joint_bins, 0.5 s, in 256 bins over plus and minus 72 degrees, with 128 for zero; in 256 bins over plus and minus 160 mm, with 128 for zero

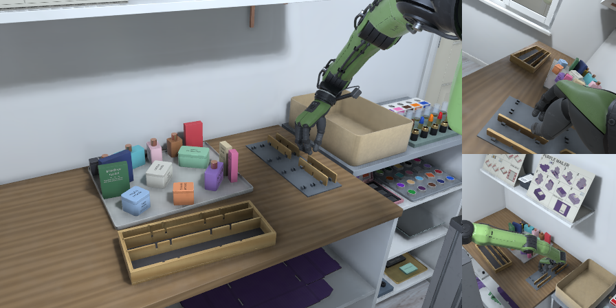R joints -62 56 36 68 56, -38 -596 89, -2 17 -98, 99 11 0, 11, tips 15 34 124, 24 60 126, 6 60 125, -10 40 66. Torso joints 843. Base. Camera 605 319 662, -34 -81 -48, -93 38 2

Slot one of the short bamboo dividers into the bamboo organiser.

128 128 129 127 128 30 128 128 128 128 128 128 128 128 128 128 128 128 101 128 128 128
